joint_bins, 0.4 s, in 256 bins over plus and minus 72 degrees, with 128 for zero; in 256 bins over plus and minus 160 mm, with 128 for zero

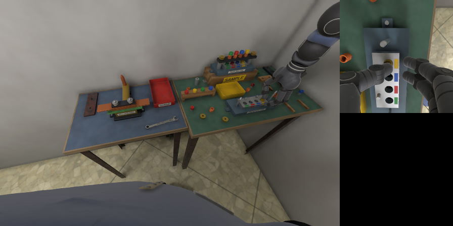R joints 124 50 -128 115 -71 14 -55, 693 -345 70, 2 1 -100, -91 -42 -2, 18, tips 0 -18 173, 15 22 178, -15 23 178. Torso joints 550. Base. Camera 125 15 557, 58 16 -80, 27 -96 0

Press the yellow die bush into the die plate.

130 128 129 128 125 130 127 47 128 124 130 128 128 128 128 128 128 128 128 128 128
